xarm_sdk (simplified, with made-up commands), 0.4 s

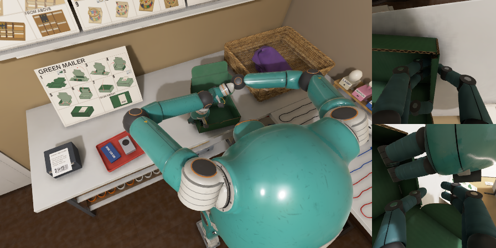R 480 43 106, 8 87 -48, 5 48 88, 28, tips 0 -23 145, 12 21 146, -12 22 146. L 432 49 34, 20 -1 -98, 8 100 0, 3, tips 0 9 143, 12 -11 146, -12 -11 146. Base. Camera -119 346 936, 52 -22 -83, -37 -93 2
right.set_servo_cartesian([479.6, 43.1, 105.8, 118.8, 0.0, 174.6])
right.set_gripper_position(188)
right.move_thumb(0.0, -23.3, 145.4)
right.move_index(11.5, 21.3, 146.1)
right.move_middle(-11.5, 22.0, 146.4)
left.set_servo_cartesian([432.4, 49.2, 34.4, 179.7, 11.8, 175.3])
left.set_gripper_position(22)
left.move_thumb(0.0, 9.5, 143.3)
left.move_index(11.5, -10.8, 146.0)
left.move_middle(-11.5, -10.9, 146.0)
base.move(0.0, 0.0, 0.0)

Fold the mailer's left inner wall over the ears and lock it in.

right.set_servo_cartesian([481.2, 51.7, 100.7, 117.6, -0.2, 174.5])
right.move_thumb(0.0, -23.7, 145.8)
right.move_index(11.5, 21.9, 146.1)
right.move_middle(-11.5, 21.5, 146.3)
left.set_servo_cartesian([432.3, 49.3, 33.6, 179.6, 11.7, 175.3])
left.set_gripper_position(0)
left.move_thumb(0.0, -11.4, 130.6)
left.move_index(11.5, 6.7, 137.9)
left.move_middle(-11.5, 7.4, 137.9)
